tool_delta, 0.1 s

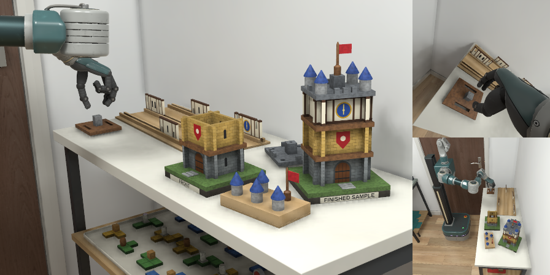R -305 359 1590, 0 100 0, 86 0 52, 37, tips 15 21 124, 24 73 126, 6 72 126, -10 40 66, -22 39 60. Base. Camera 438, -1 28 96, 100 4 0

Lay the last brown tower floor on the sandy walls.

R510499512501501500501t500500500i500500500m500500500r500500500l500500500 B500500500
